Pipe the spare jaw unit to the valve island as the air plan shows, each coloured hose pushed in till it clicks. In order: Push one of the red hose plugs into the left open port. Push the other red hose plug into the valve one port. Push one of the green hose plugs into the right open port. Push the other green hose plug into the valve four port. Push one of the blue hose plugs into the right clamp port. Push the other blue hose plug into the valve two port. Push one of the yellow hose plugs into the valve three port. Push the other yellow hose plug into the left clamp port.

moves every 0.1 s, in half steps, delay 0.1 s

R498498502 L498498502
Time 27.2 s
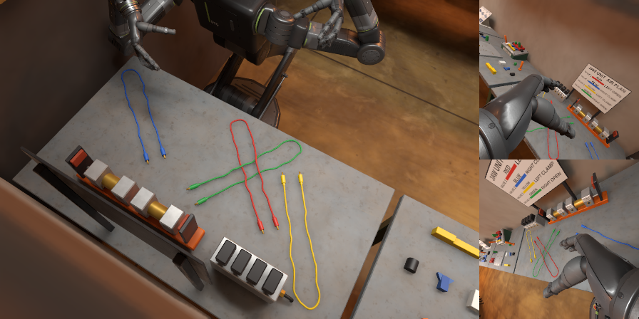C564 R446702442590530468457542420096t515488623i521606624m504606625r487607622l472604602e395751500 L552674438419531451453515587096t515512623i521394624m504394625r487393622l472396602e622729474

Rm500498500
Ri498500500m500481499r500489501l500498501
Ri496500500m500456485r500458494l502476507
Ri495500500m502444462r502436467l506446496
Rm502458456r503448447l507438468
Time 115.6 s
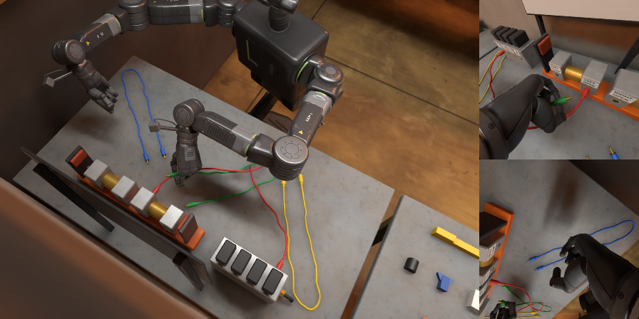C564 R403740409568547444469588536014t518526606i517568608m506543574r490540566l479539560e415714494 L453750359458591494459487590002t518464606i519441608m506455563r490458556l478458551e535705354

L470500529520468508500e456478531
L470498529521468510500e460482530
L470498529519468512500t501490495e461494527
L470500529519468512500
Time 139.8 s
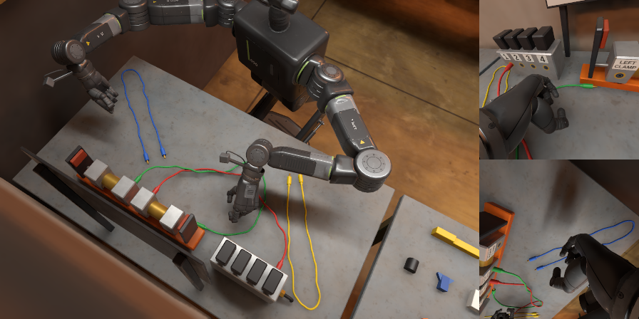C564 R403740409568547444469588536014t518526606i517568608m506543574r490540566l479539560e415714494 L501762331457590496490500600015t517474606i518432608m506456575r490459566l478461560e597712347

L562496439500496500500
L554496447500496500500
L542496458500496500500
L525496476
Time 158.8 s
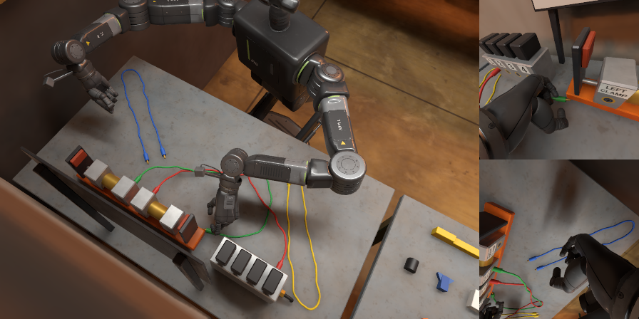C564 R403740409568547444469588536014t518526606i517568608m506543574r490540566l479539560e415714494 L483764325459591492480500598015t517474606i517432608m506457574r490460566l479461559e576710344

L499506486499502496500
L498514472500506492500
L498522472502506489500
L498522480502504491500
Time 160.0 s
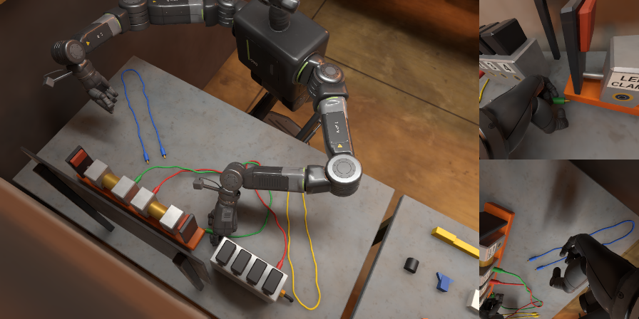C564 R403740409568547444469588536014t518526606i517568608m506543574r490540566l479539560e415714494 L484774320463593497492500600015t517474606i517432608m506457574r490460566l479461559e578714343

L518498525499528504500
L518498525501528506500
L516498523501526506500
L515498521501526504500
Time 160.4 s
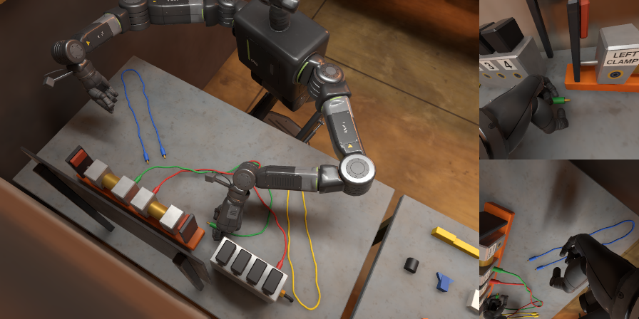C564 R403740409568547444469588536014t518526606i517568608m506543574r490540566l479539560e415714494 L487774325460592504511500599015t517474606i517432608m506457574r490460566l479461559e588715344

L514500517501520504500
L511502514501514504500
L506502509500508502500
hold
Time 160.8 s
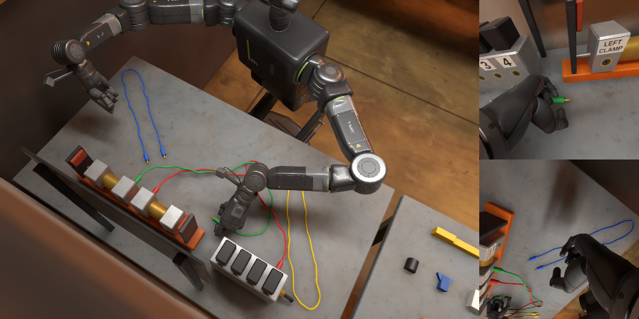C564 R403740409568547444469588536014t518526606i517568608m506543574r490540566l479539560e415714494 L489774328459591510523500597015t517474606i517431608m506457574r490460566l479461559e593715346

Li500501499
Lt500497500
Lt500495500
hold
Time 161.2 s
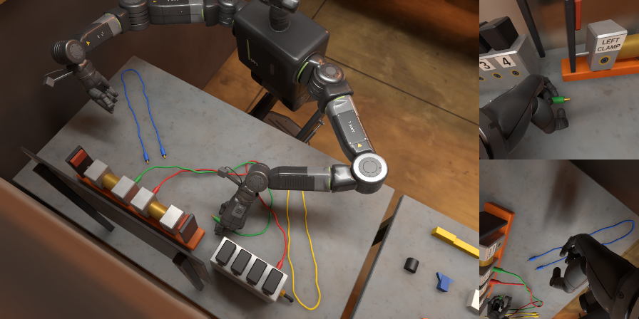C564 R403740409568547444469588536014t518526606i517568608m506543574r490540566l479539560e415714494 L489774329459591510524500597014t517473606i517432608m506457574r490460566l479461559e593715346

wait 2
Lt500499500
Lt500499500
Lt500498500
hold
Lt500498500
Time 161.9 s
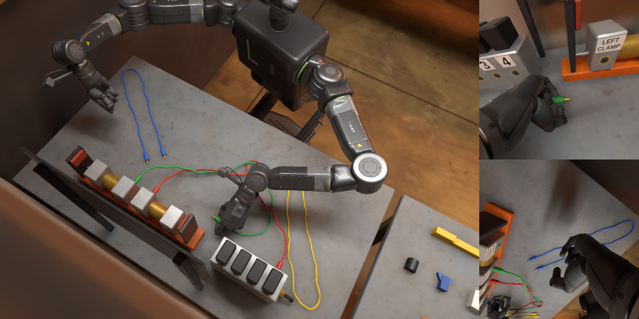C564 R403740409568547444469588536014t518526606i517568608m506543574r490540566l479539560e415714494 L489774329459591510524500597008t517467606i517432607m506457574r490460566l479461559e593715346

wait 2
Lt500499500
hold
Lt500502499i500502499
Lt501494496i501509496m500500498r500500498l500500499
Lt502485491i503517491m500500497r500500497l500500497
Lt503479488i504522488m500500497l501500497
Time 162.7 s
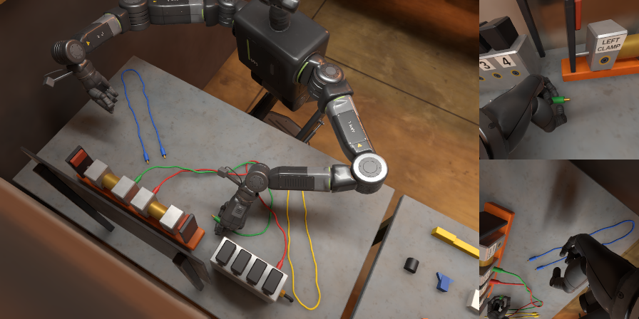C564 R403740409568547444469588536014t518526606i517568608m506543574r490540566l479539560e415714494 L489774329459591510524500597003t517465604i518436606m506457573r490460565l479461559e593715346

L500496502t503481489i504519490m500500497r500500497
L503484503t503481489m500500497r500500497l501499498
L503470505m500500497l500500498
L504462509m500500497r500500497l500500498e502482502
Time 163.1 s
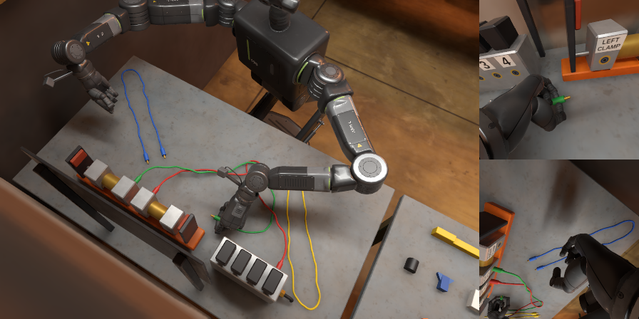C564 R403740409568547444469588536014t518526606i517568608m506543574r490540566l479539560e415714494 L489773329459591510524500597000t518462604i518438605m506457569r490460561l479460555e594715346

L507458513t502482488i504518490m500500497l500500498
L512450518m500500497r500499497l500499498
L516440523
L516440525i504519489m500499498r500499498l500499498
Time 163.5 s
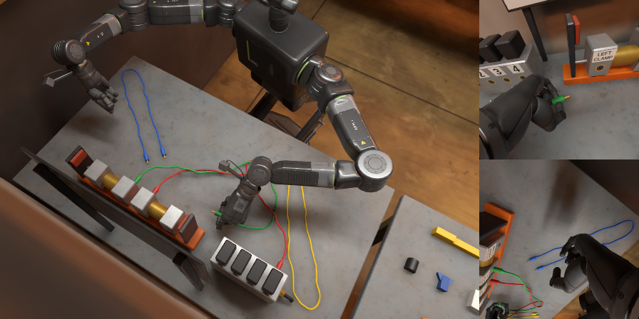C564 R403740409568547444469588536014t518526606i517568608m506543574r490540566l479539560e415714494 L491764332459591510524500597000t519461604i518438606m506457565r490460558l479460553e597711347

L514450524
L507468515
Lm500499499r500499499l500499499
hold
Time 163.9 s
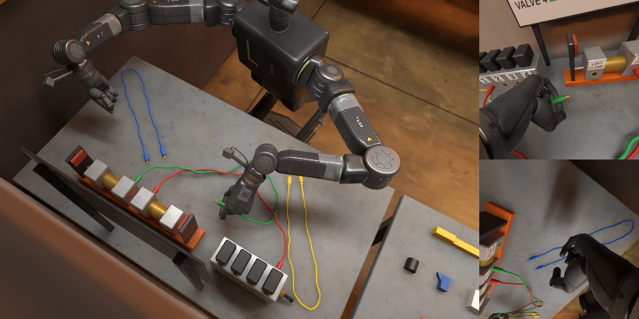C564 R403740409568547444469588536014t518526606i517568608m506543574r490540566l479539560e415714494 L493756335459591510524500597000t519461604i518438606m506456564r490459557l478459551e598710347

L500498502
Lr499498499
hold
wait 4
R518498490497492505500 L506496501502490500500
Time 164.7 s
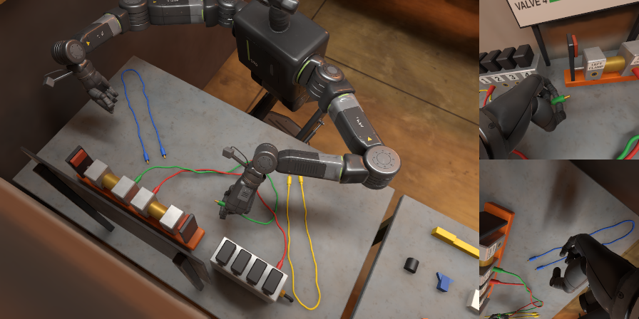C564 R403740409568547444469588536014t518526606i517568608m506543574r490540566l479539560e415714494 L493756335459591510524500597000t519461604i518438606m506455563r489457556l478458551e598710347

R539500475494484510500 L512494497503480497500
R559500460489476515500 L518494496505470497500
R569500451487472515500 L521494493510464498500
R574500446483470516500 L521494495510462500500
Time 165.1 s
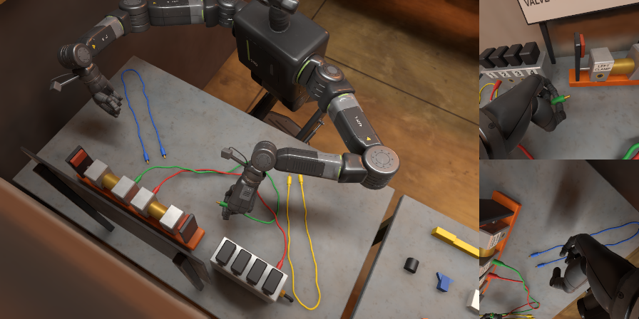C564 R411740403571550450458587527014t518526606i517568608m506543574r490540566l479539560e416715491 L495755334459591507509497600000t519461604i518438606m506455563r489457556l478458551e596709347

R576500446483470516500e507500470 L523492493510462498500e483486496
R574500448483470514500e507500470 L521492495510462498500e483484498
R576500448480470513500 L521492495510460500500
R576502448480470513500 L523494495510460500500
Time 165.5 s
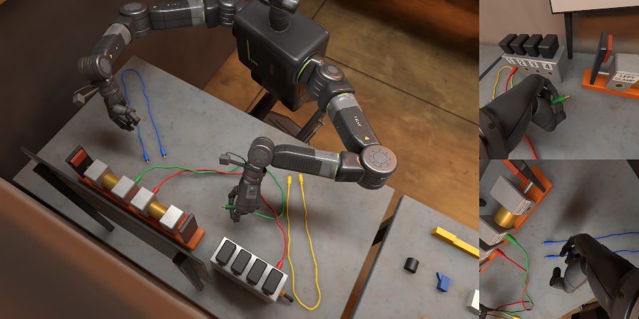C564 R427741392575552460446584507014t518526606i517568608m506543574r490540566l479539560e417715485 L500754332458591502482489598000t519461604i518438606m506455563r489457556l478458551e594706346

R576500446480470513500 L521492493511462502500
R576500448480468511500 L521492495511462502500
R574500448477468509500 L523494495511462502500
R572500449477470507500 L521492495509462502500
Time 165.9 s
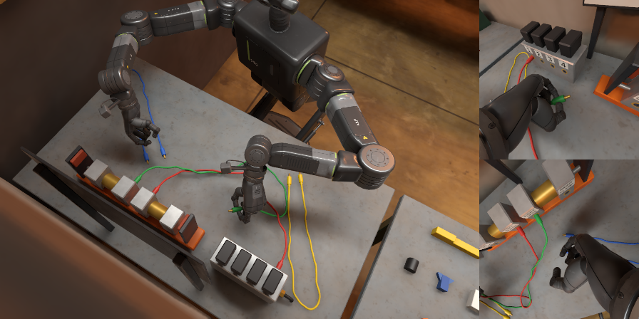C564 R442741381579554470440578482014t518526606i517568608m506543574r490540566l479539560e420717476 L504753331457590497456482588000t519461604i518438606m506455563r489457556l478458551e592706346

R569500451479472507500 L521492495509462504500
R559500462482478504500 L522494497509462504500
R543500472486484503500 L522494497509460504500
R524500486492490502500 L521492495510460506500
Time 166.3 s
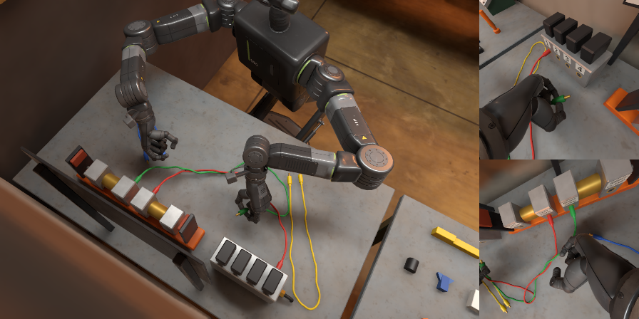C564 R456742372581554478442572461014t518526606i517568608m506543574r490540566l479539560e423719469 L509752329456589491435475572000t519461604i518438606m506455563r489457556l478458551e591705346

L520492496508462506500e500496500
L519498494508464506500e498496500
L514506489505466505500e498502498
R500498502 L501526477505478503500e489508496
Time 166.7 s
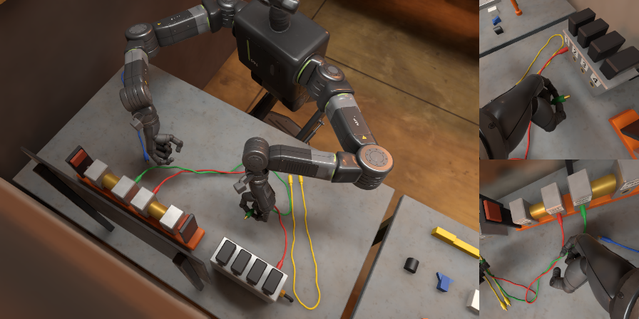C564 R457742371582554479443571458014t518526606i517568608m506543574r490540566l479539560e424720468 L513752327455588484420468550000t519461604i518438606m506455563r489457556l478458551e591705346

L486542466502490502500
L479540464
L480524468
L488508482
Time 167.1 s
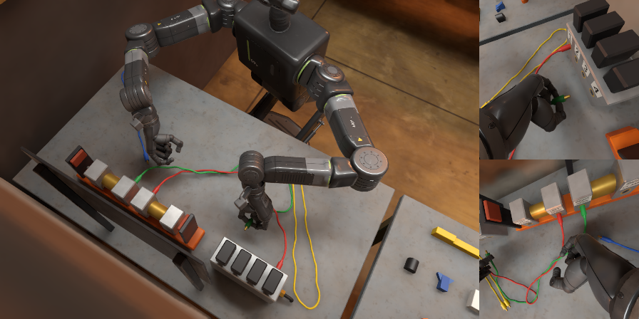C564 R457742370582554479443571458014t518526606i517568608m506543574r490540566l479539560e424720468 L510760320456588483416466543000t519461604i518438606m506455563r489457556l478458551e587707345

L494502493
hold
hold
hold
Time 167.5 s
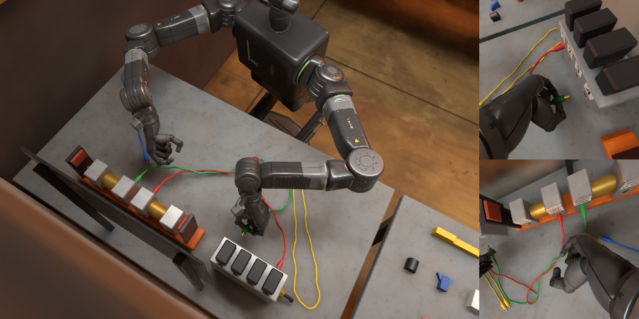C564 R457742370582554479443571458014t518526606i517568608m506543574r490540566l479539560e424720468 L509761318455588482417466544000t519461604i518438606m506455563r489457556l478458551e586708345

hold
hold
L499496504
hold
hold
Lt501483489i504519488
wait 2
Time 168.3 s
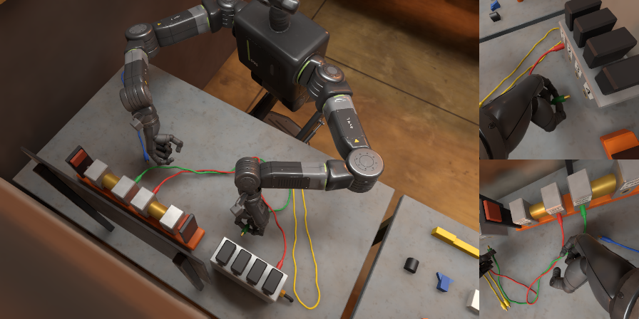C564 R457742370582554479443571458014t518526606i517568608m506543574r490540566l479539560e424720468 L509760318455588482417466544000t518461604i518438606m506455563r489457556l478458551e586708345

hold
hold
hold
hold
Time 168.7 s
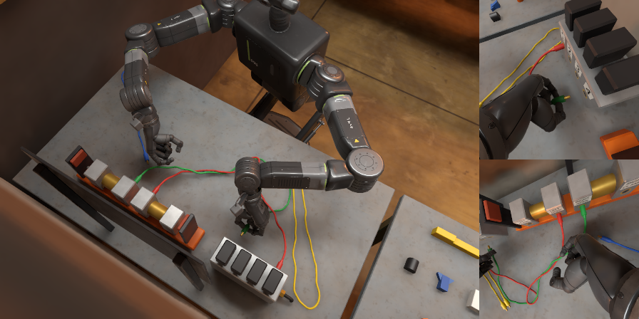C564 R458742370582554479443571458014t518526606i517568608m506543574r490540566l479539560e424720468 L509760318455588482417466544000t518461604i518438606m506455563r489457556l478458551e586708345

hold
hold
hold
hold
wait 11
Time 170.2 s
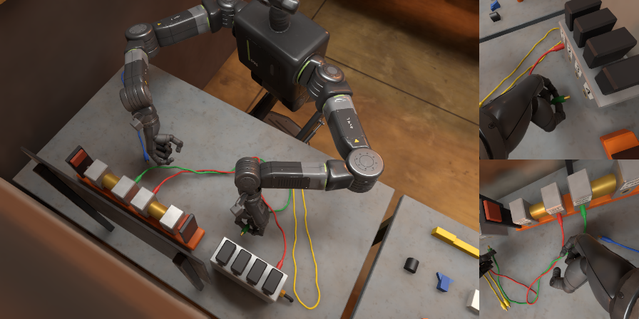C564 R457742370582554479443571458014t518526606i517568608m506543574r490540566l479539560e424720468 L509760318455588482417466544000t518461604i518438606m506455563r489457556l478458551e586708345

hold
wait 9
Lt503483489i504519487
hold
L493498516497502497500
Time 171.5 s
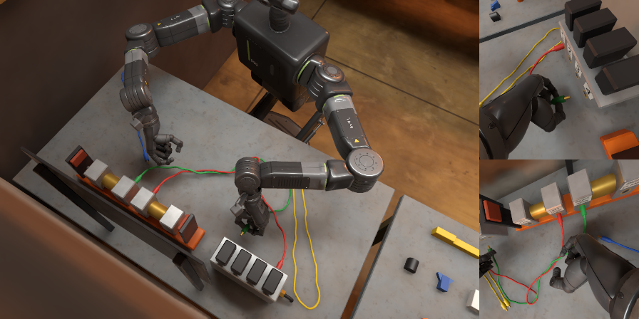C564 R458742370582554479443571458014t518526606i517568608m506543574r490540566l479539560e424720468 L509760318455588482417466544000t518461604i518438606m506455563r489457556l478458551e586708345

L488498536492508492500
L478500556487516487500
L473502570484522483500
L471504580481524482500e440482499
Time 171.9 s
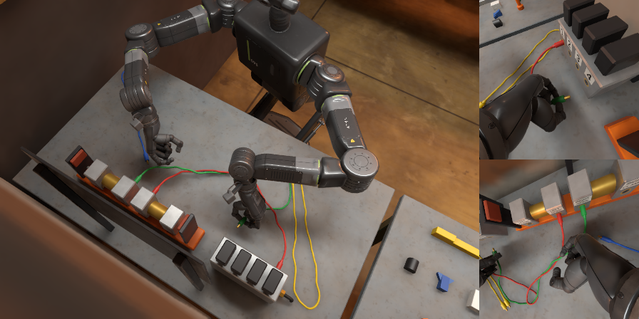C564 R457742370582554479443571458014t518526606i517568608m506543574r490540566l479539560e424720468 L505761327461590479419477554000t518461604i518438605m506455563r489457556l478458551e580707344

L470504583480524482500e431468503
L471502578480522482500e424454509
L474502574482520484500e420448516
L483512553487516489500e436458517
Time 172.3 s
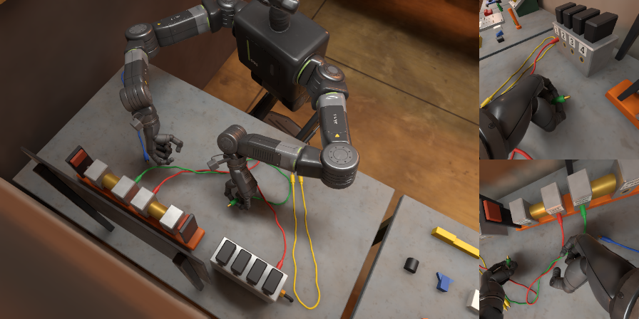C564 R457742370582554479443571458014t518526606i517568608m506543574r490540566l479539560e424720468 L500762343468591472427496569000t518461604i518438605m506455563r489457556l478458551e565698346

L492526528492508494500e456480512
L498536511
L499534504500500500500
L501534504
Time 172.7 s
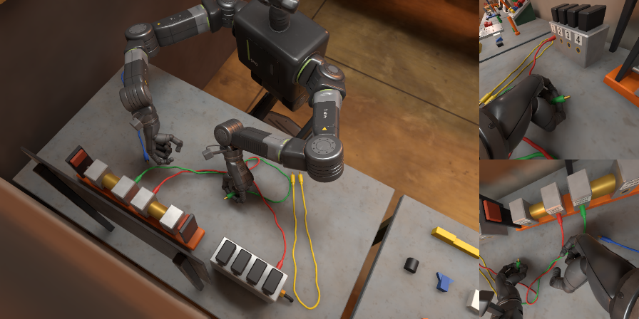C564 R457742370582554479443571458014t518526606i517568608m506543574r490540566l479539560e424719468 L498769346470591470430500571000t518461604i518438605m506455563r489457556l478458551e558697347

L500530502
L500522502
L500508502
hold
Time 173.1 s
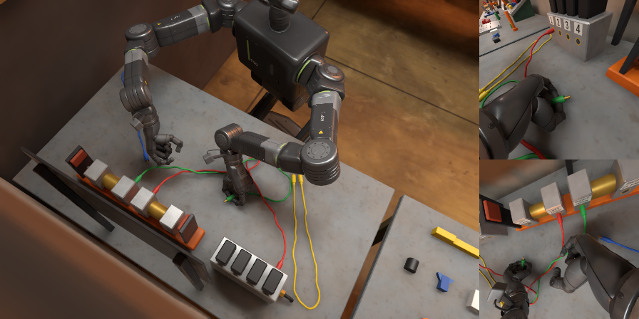C564 R457742370582554479443571458014t518526606i517568608m506543574r490540566l479539560e424719468 L498774346470591470430500571000t518461604i518438605m506455563r489457556l478458551e557700347

hold
Lt503480487i504520490
hold
hold
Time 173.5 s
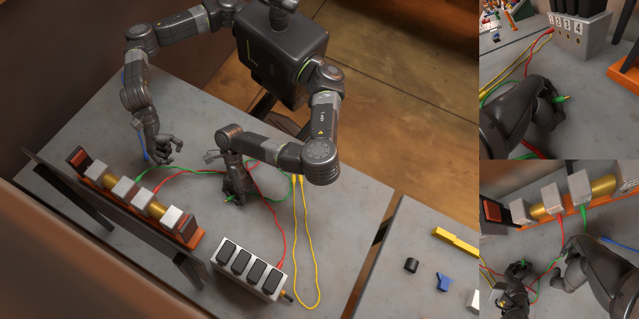C564 R457742371582554479443571458014t518526606i517568608m506543574r490540566l479539560e424719468 L498774346470591470430500571000t518461605i518438606m506455563r489457556l478458551e557700347

hold
Lt501489496i502512495m500501502r500501502l500501501
Lt498509505i499495503m500500506r500502506l501502505
Lt497525508i497481506m500501510r500501506l500501506
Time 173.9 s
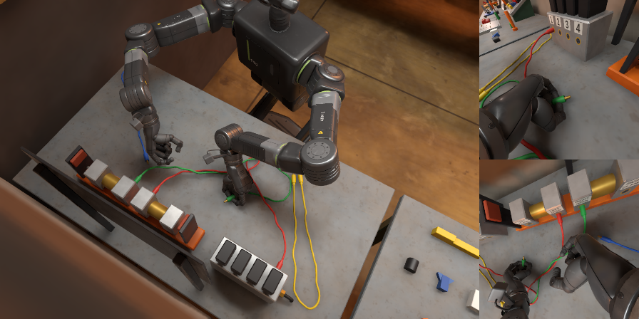C564 R457742371582554479443571458014t518526606i517568608m506543574r490540566l479539560e424719468 L498774346470591470430500571001t518463607i518438608m506456565r490458558l478459552e557700347

Lt496525506i497478506m500501509r500502508l501502507
Lt496523504i498482504m500500505l501501504
Lt495519500i499488502m500500502l501501503
Lt495515499i499491501
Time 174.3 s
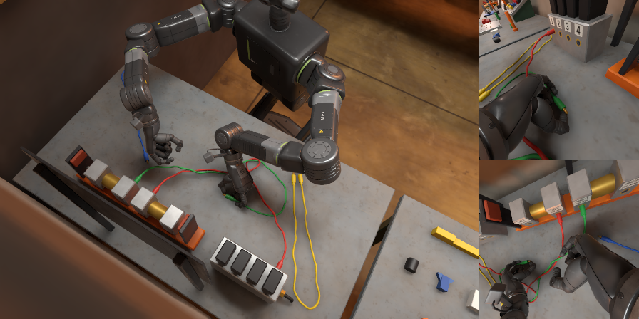C564 R457742371582554479443571458014t518526606i517568608m506543574r490540566l479539560e424719468 L498772346469590470430500571035t515487612i516419613m506456574r490460565l479461559e557699347

L502504502
L508492506i498494501
L513478511t499503501
L514462515t501498501
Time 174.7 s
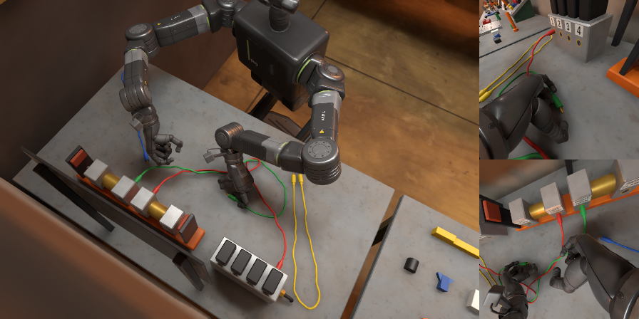C564 R457742370582554479443571458014t518526606i517568608m506543574r490540566l479539560e424720468 L499771347470591470430500571049t512498611i514412614m506456574r490460566l479461560e558699347

L514456517t503492501i501504500
L514458515t503492501i501506500
L511464514t502494500
L508476508t501497500
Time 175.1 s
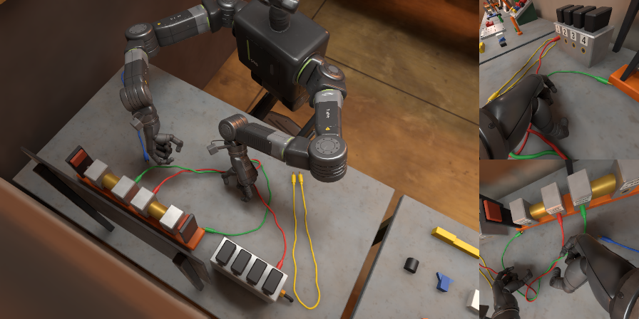C564 R457742371582554479443571458014t518526606i517568608m506543574r490540566l479539560e424719468 L502763350469590470430500571038t515490612i515417614m506456574r490460566l479461560e562695347

hold
hold
hold
hold
L491498490500510498500t501497496i501503496
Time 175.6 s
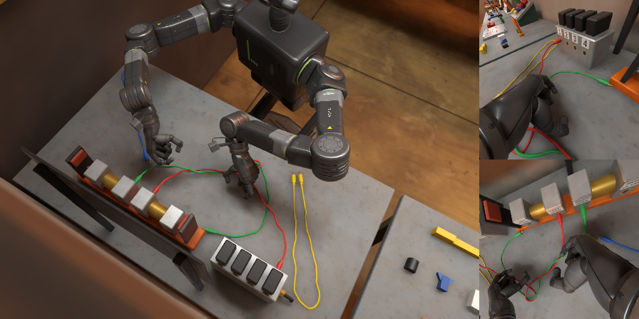C564 R457742370582554479443571458014t518526606i517568608m506543574r490540566l479539560e424719468 L502762350470591470430500571036t515488612i515417614m506456574r490460566l479461560e562694347

L483498477501518496500t501492494i501508494
L476498465503526495500t502489495i502511495
L472500459503530495500t501490497i501510497
L469500454503534493500t500497499i500503499e522496499
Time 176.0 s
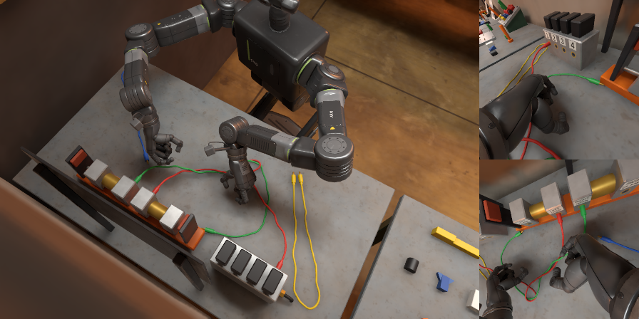C564 R457742370582554479443571458014t518526606i517568608m506543574r490540566l479539560e424719468 L498762344468592477443500582021t517478607i517428608m506456574r490460566l479461560e566695347

L467500452503534493500t501490497i502508496m500500498r500500498l500499498
L467498452503534493500t500501500i500502500m500500501r501500500l501500500
L469500454503536493500t500501501m500500501r500500501
L469500454503534493500t500502501i500501501m500500501r500500501l500500501
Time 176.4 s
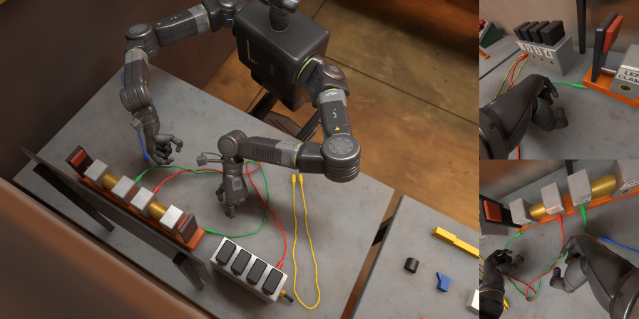C564 R457742370582554479443571458014t518526606i517568608m506543574r490540566l479539560e424719468 L491763334469594487465501594016t517475606i517432607m506457574r490460565l479461559e570695347

L470500458503532493500t501490497i502511496m500500497r500499498l500499498
L476498465501526496500t500499500i500501500m500500499r500499500l500499500
L483496477500518498500i499497501m500500501r500500501l500500501
L491496488500510498500t500504502
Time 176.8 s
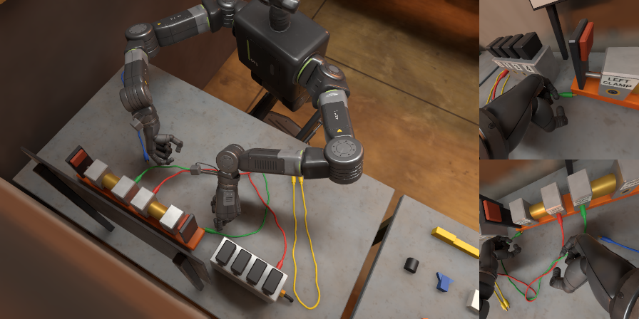C564 R457742370582554479443571458014t518526606i517568608m506543574r490540566l479539560e424719468 L486764326471596495483500598012t517473606i518435607m506457573r490459566l479460559e571696346

L495498497
L498498500500502500500
hold
hold
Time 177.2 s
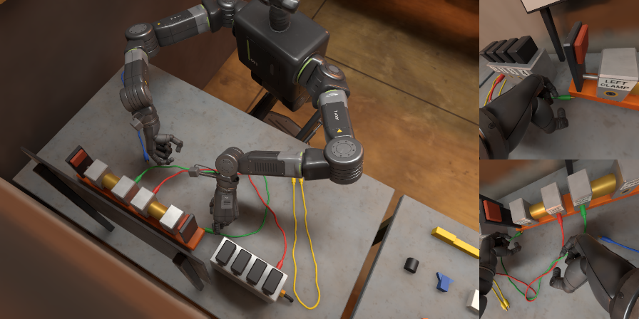C564 R457742370582554479443571458014t518526606i517568608m506543574r490540566l479539560e424719468 L485764326472596495485500599014t517474607i517432607m506457574r490460566l478461560e571696346

hold
L495508489
L492518475
L491524471
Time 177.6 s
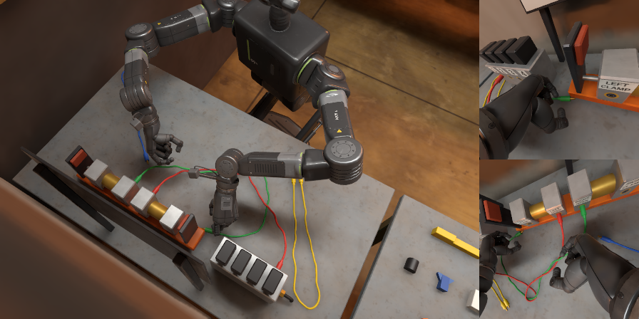C564 R457742371582554479443571458014t518526606i517568608m506543574r490540566l479539560e424719468 L484766323472596495485500599014t517474607i517432607m506457574r490460566l478461560e570697346

L493522477
L495522487
L499522496
L500522500
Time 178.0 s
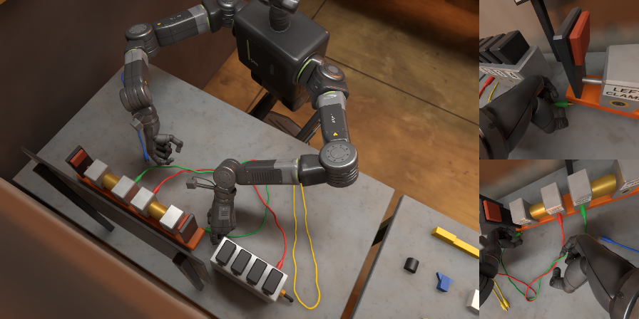C564 R458742370582554479443571458014t518526606i517568608m506543574r490540566l479539560e424719468 L483771319472596495485500599014t517474607i517432607m506457574r490460566l478461560e569700345

L500522502500500502500
L502512508499506506500
L509502514500514510500
L516498523501522514500e553504498
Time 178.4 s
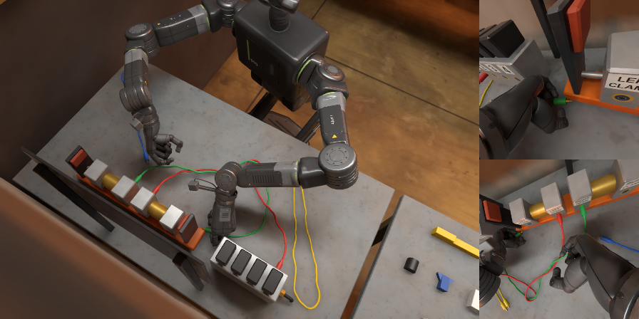C564 R457742370582554479443571458014t518526606i517568608m506543574r490540566l479539560e424719468 L484774320468595497489500599014t517474607i517432607m506457574r490460566l478461560e572702345

L518498527500524518500
L516498527500526518500
L516498527500528518500
L516498527500526518500
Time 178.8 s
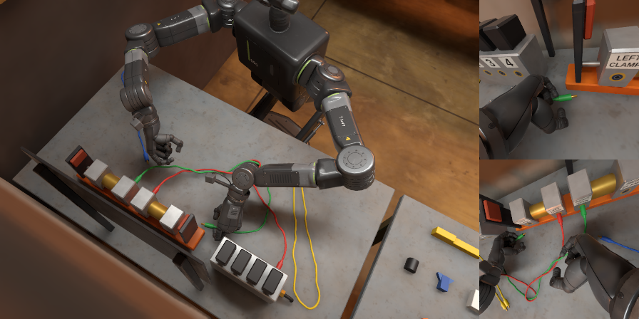C564 R458742370582554479443571458014t518526606i517568608m506543574r490540566l479539560e424720468 L487774325456590504508499600015t517474607i517432607m506457574r490460566l478461560e584705345

L516498527502524518500
L511500522501520514500
L508502517500514510500
L505504511
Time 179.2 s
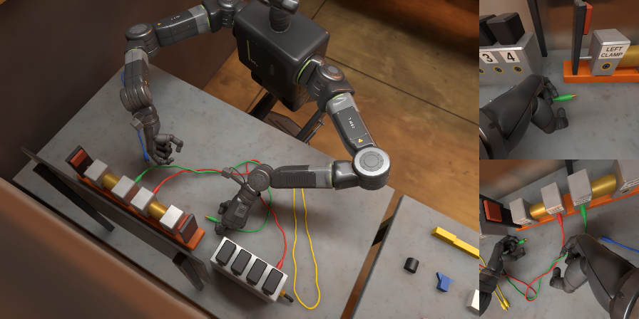C564 R458742370582554479443571458014t518526606i517568608m506543574r490540566l479539560e424720468 L489773329449585511522501598015t517474607i517432607m506457574r490460567l478461560e594708346

Lr500500499
hold
Lt500497499i500502500
Lt500495499i500505500
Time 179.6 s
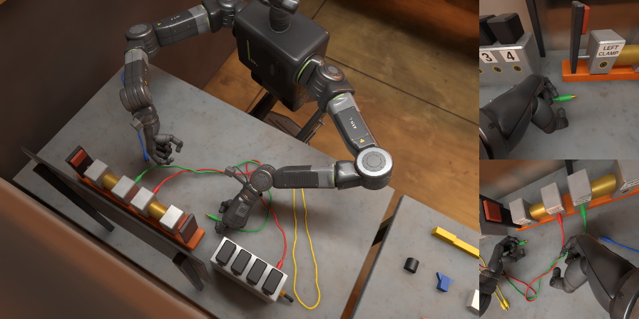C564 R457742370582554479443571458014t518526606i517568608m506543574r490540566l479539560e424720468 L489773330448585511523501597014t517474607i517432607m506457574r490459566l478461560e595709346

Lt500495500
Li500502500
Li500498500
Lt500499500i500498500
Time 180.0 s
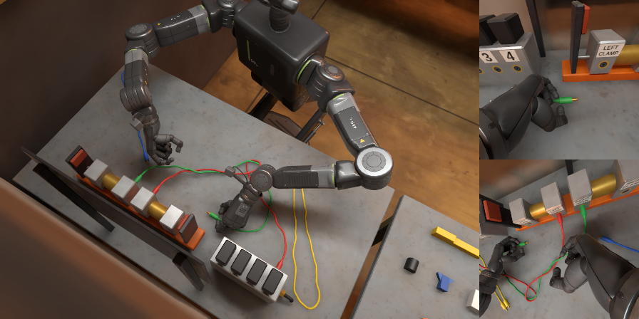C564 R458742370582554479443571458014t518526606i517568608m506543574r490540566l479539560e424720468 L489773330448585511523501597008t517469607i518435608m506457574r490459566l478461560e595709346

Lt500498500
Lt500497500
Lt500497500
hold
